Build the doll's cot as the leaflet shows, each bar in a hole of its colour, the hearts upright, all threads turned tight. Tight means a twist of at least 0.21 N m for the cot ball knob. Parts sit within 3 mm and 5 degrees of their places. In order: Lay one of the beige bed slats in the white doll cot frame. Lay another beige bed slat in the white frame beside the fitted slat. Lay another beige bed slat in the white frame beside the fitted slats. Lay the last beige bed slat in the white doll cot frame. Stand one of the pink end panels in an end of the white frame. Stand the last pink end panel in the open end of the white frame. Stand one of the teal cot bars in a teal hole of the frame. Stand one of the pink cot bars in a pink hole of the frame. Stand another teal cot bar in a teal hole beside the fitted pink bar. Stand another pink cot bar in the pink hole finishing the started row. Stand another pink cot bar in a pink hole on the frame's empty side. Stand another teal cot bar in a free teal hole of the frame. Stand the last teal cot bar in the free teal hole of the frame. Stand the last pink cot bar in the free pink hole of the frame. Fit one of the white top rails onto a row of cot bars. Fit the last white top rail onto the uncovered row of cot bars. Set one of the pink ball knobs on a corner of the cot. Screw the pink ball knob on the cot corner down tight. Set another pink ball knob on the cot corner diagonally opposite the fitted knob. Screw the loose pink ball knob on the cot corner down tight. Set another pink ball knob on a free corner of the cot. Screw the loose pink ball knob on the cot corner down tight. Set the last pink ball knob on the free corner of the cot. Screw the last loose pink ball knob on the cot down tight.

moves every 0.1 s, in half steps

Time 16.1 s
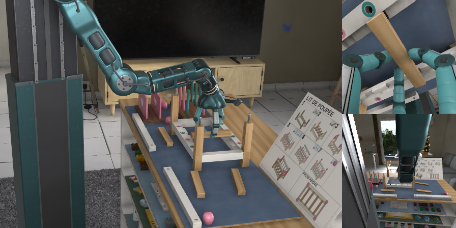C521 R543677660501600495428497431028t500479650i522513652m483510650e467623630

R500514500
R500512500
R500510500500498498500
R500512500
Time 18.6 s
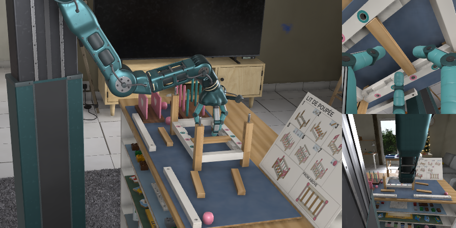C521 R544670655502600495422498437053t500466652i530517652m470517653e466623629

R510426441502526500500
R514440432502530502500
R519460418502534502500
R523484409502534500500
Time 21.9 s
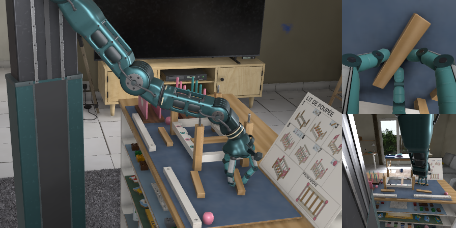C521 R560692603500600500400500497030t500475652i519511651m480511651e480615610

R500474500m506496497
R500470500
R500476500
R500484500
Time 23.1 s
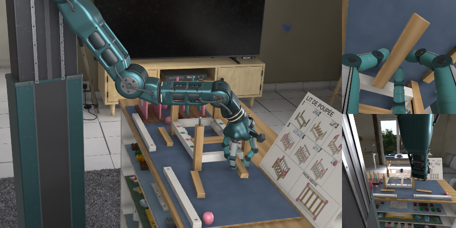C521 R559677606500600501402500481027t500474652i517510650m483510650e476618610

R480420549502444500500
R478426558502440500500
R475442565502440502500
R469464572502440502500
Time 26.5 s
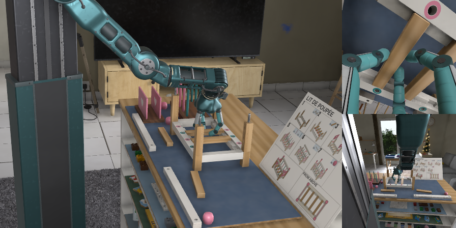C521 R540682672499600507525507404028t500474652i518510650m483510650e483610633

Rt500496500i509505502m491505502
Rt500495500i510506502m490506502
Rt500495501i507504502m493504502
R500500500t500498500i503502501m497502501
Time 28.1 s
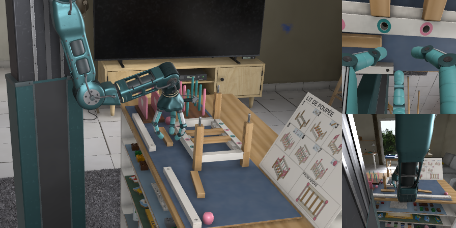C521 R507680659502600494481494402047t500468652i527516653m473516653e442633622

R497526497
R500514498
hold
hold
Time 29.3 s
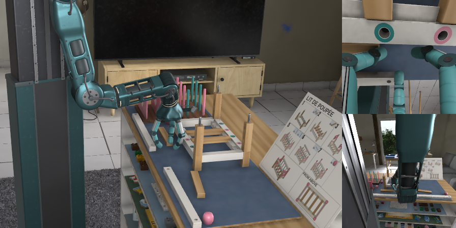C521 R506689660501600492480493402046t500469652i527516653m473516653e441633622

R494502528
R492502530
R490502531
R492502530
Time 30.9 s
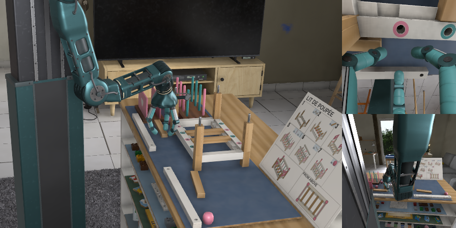C521 R502684678502600493480493402047t500468652i527516653m473516653e443632628

R500492498
R500498500
hold
hold
hold
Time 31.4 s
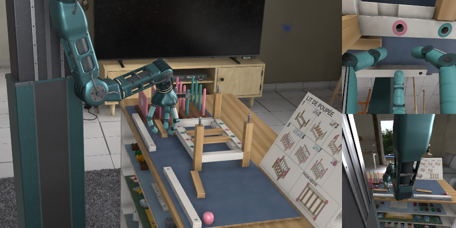C521 R502683678501600492480493402047t500468652i527516653m473516653e443632628

R497478503502494500500
R492450508502490500500
R488424513502484500500
R485408518500480500500
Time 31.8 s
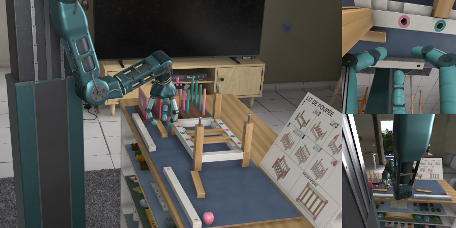C521 R500673680502600494487494401047t500468652i527516653m473516653e444631629

R484402520500478500500
R483404524500476500500
R479418544502466500500
R477438564502456500500
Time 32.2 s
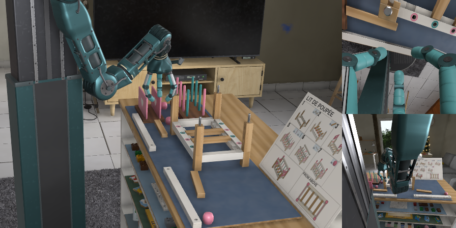C521 R496652686505600496507495400047t500468652i527516653m473516653e450629636

R477470583502448500500
R481504590502446498500
R488542578502448498500
R498570558502452498500
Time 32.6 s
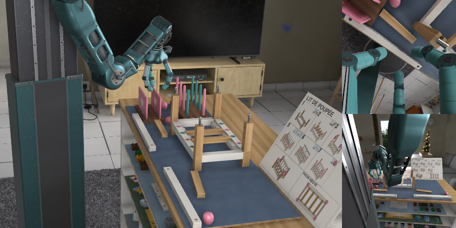C521 R492651704508600498545495411047t500468652i527516653m473516653e455624646

R509590525503462497500
R516600499503474497500
R519602484502482498500
R519596482502484498500
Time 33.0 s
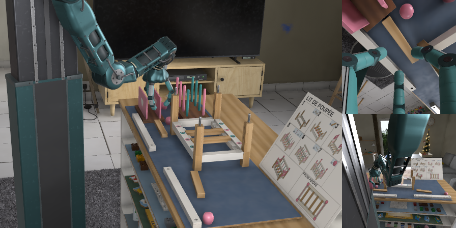C521 R495672706509600501564495423047t500468652i527516653m473516653e455624646

R512576487502488500500
R507554494
R503530497500498498500
R502512500
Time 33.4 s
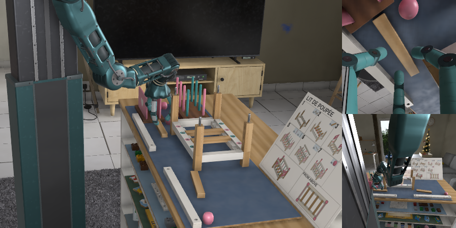C521 R497684704510600502568495427047t500468652i527516653m473516653e456624645

R500504500
R500502500
hold
hold
R500520500
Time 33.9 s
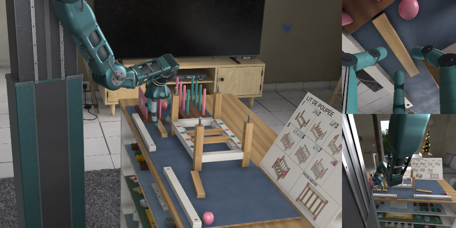C521 R497684704510599502568495427047t500468652i527516653m473516653e456624645

R500536500
R500540500
R500534500
R500522500
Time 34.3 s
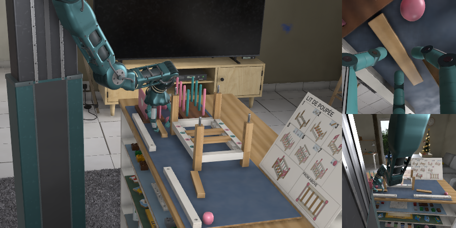C521 R497691704510599502568495427047t500468652i527516653m473516653e456624645

hold
hold
Rt500502500i497498500m502499500
Rt500508500i495497500m504498500
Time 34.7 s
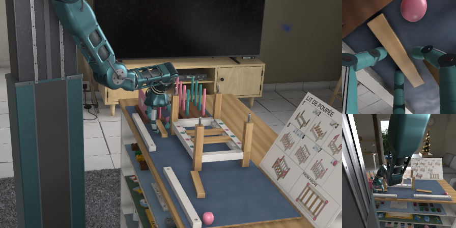C521 R497692704510599502568495427046t500469652i527516653m472516652e456623645

Rt500504500
Rt500504500i495497500m505497500
Rt500504500i496498500m505497500
Ri499499500
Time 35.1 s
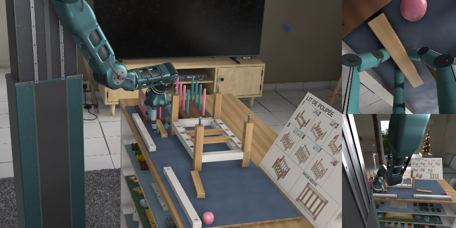C521 R497692704510599502568495427036t500475652i522513653m476514653e456623645

Rt500500499i498499499m502499499
Rt500502499i493496497m505497498
Rt500505498i488493495m509495496
Rt500508497i487492494m511494495
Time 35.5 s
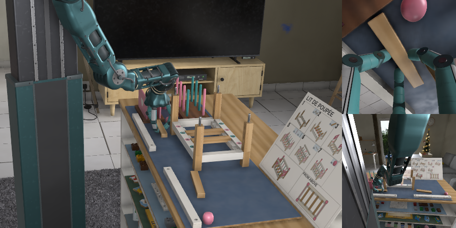C521 R497692704510599502568495427031t500477652i521512653m479512652e456624645

R500500500m509495496
R500488500
R500474500m507496497
R500470500
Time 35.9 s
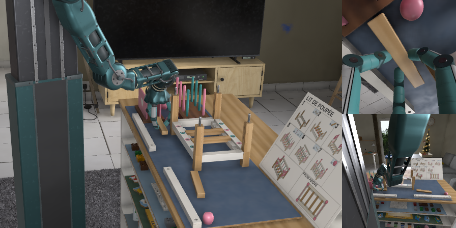C521 R497688704510599502568495427029t500478651i522512653m481511651e456624645

R500474500
R500484502
R500492502
hold
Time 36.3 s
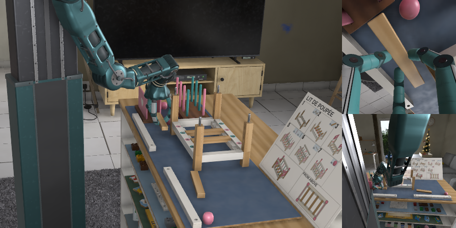C521 R497685704510599502568495427029t500478651i522512653m481511651e455624645

hold
hold
R497474497504500499500
R494444493507500496500
R492418490508500492500
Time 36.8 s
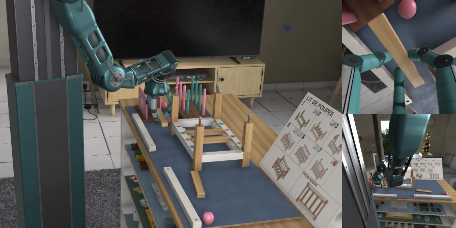C521 R496679704511599505568496427029t500478651i522512653m481511651e454625643

R489402486510500492500
R488396484510500492500
R494398481510502492500
R505404466510512492500
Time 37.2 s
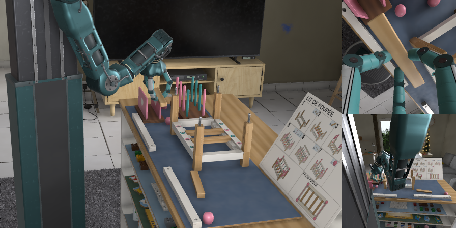C521 R495656701518597513568497426029t500478651i522512653m481511651e451627640

R518416449511526494500
R534442431508540498500
R548470418501550504500
R557494412494556510500
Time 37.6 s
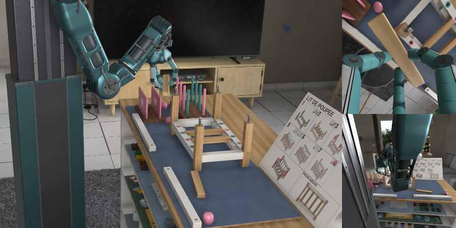C521 R500643689524596514549500413029t500478651i522512653m481511651e452628634

R560508411490558512500
R561514413490558512500
R561514413490560512500
R563520415488560511500
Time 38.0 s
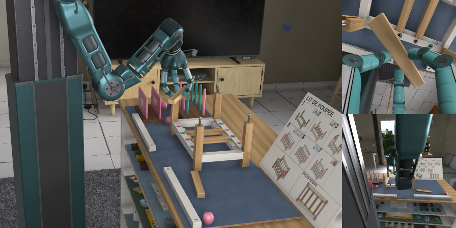C521 R514644667516599497502497400029t500478651i522512653m481511651e457627630

R568528418488558509500
R571542429491556506500
R571554441492554502500
R572568456493550497500
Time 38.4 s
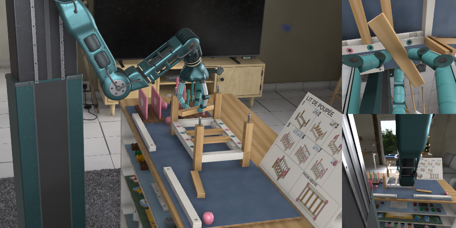C521 R529653650506599485460489409029t500478651i522512653m481511651e463626627

R571576468494544493500
R570580474494540491500
R565578480496536491500
R546566488496524493500
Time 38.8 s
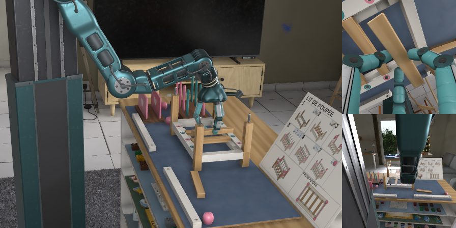C521 R544669644504598480433488426029t500478651i522512653m481511651e467623627

R523550495497512495500
R510530500499504496500
R504514501
hold
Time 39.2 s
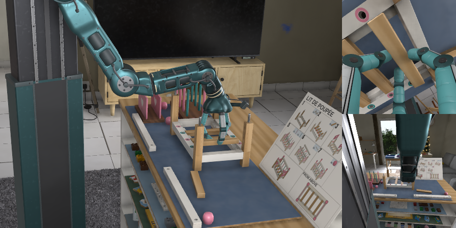C521 R547676643504598479429488431029t500478651i522512653m481511651e468622627

hold
R500510500
R500516500502502500500
R500514500
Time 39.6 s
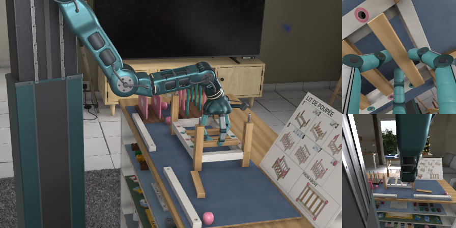C521 R547677643505598479429489431029t500478651i522512653m481511651e468623627

R500510500500500500500
R500512500
R500514502
R500514502
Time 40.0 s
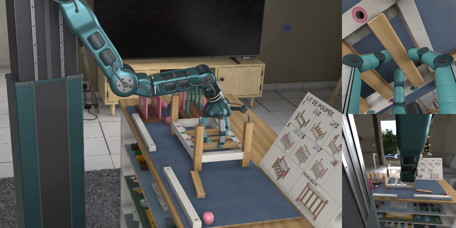C521 R547680643504598479429489431029t500478651i522512653m481511651e468623627

R500514500
R500514500
R500510500
hold
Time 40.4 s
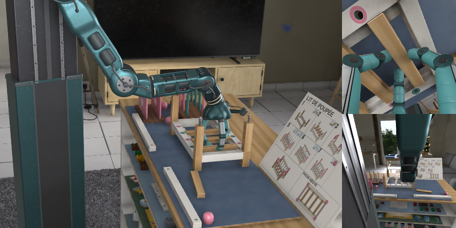C521 R548682643505598479429489431029t500478651i522513653m481511651e468623627

R500504500
hold
hold
Rt500504499i489494496m506497498
Rt500499500i495497498m501499500
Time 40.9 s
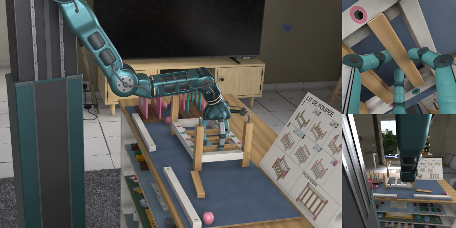C521 R548682643505598479429489431029t500478651i522513653m481511651e468623627

Rt500494501i501501499m495503501
Rt500493502i503502500m494504502
Rt500493502i503502500m493504502
Rt500496501
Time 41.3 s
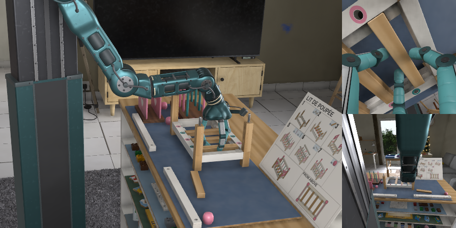C521 R547682643504598479429489431040t500472653i525514653m476514652e468623627

R500490498t500499500m499501500
R499468496
R501444485500502500500
R503424469502504500500
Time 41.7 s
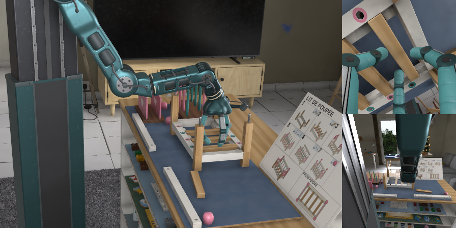C521 R547675641505598479428489431043t500470653i526515653m474515653e468623626

R505414456502506500500
R503410450502508500500
R503410448502508500500
R501412447502508500500
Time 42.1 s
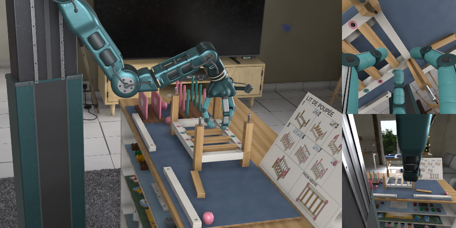C521 R548655631505598481425491435043t500470653i526515653m475515653e471622622

R494428436506518499500
R483456420512532497500
R472490410514542499500
R464524410514546499500
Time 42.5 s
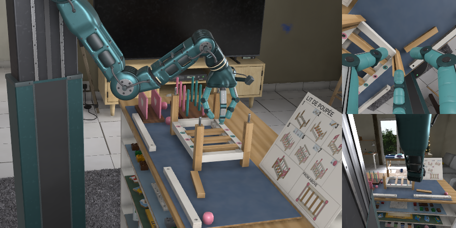C521 R545645615503599488413497452043t500470653i526515653m475515653e471622615

R461554423512542499500
R459578443510534500500
R463590461508526500500
R463596471504520501500
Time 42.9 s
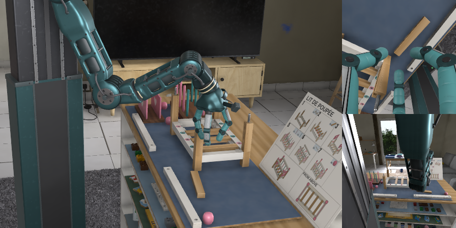C521 R537657603501600496403500474043t500470653i526515653m475515653e458628611

R464598475504516501500
R464598475504516501500
R471584480504512499500
R481562490502508500500
